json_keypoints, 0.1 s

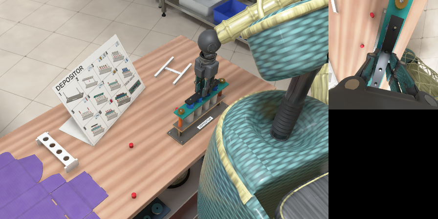R 560 -147 192, -1 0 -100, -95 -32 1, 26. Base. Camera -257 457 1106, 62 -32 -72, -45 -90 2
{"arm": {"points": [561.1, -146.4, 312.1, 581.8, -139.6, 191.9, 538.4, -154.2, 192.3]}, "base": [0.0, 0.0, 0.000]}

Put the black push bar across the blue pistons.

{"arm": {"points": [561.3, -146.9, 305.6, 569.9, -144.1, 185.5, 550.9, -150.5, 185.7]}}
